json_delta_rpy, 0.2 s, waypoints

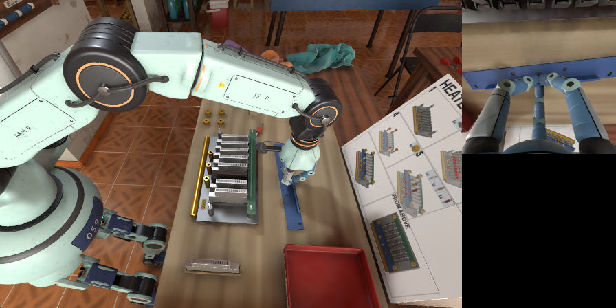R 615 105 36, -2 0 -100, 54 84 -1, 5, tips 0 -9 146, 8 2 144, -11 7 147. Base. Camera 488 -250 566, -6 63 -77, 100 5 -3

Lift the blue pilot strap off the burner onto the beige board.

{"arm": {"position": {"x": 0.1, "y": 0.0, "z": 6.6}, "grip": 0.15, "thumb": {"thumb_x": 0.0, "thumb_y": -8.0, "thumb_z": 0.0}, "index": {"index_x": 6.9, "index_y": 6.0, "index_z": 2.1}, "middle": {"middle_x": -4.9, "middle_y": 2.5, "middle_z": -0.2}}, "base": {"forward": 0.2, "left": -0.3, "turn_left": 0.0}}
